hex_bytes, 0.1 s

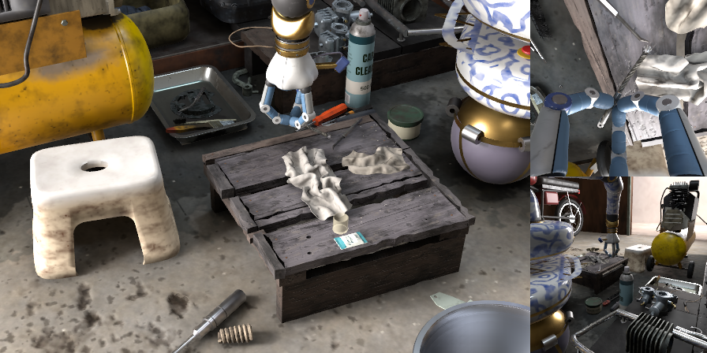R 47 780 1234, 1 100 0, -38 0 -92, 4, tips 0 -16 133, 5 4 133, -6 4 133. Camera 949, 0 59 81, 100 0 0

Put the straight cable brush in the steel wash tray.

7A37B27CD8147D975EFFF800800800800800800800800800
